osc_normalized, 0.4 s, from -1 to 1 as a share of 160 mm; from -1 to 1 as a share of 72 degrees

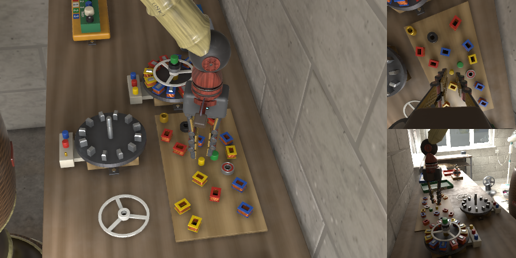R 629 -126 65, 0 1 -100, 92 -38 0, 22. Camera 356 -916 984, 21 66 -72, 96 -26 4

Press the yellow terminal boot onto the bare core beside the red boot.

[-0.001, 0.001, -0.091, 0.000, 0.000, 0.000, 0.66]
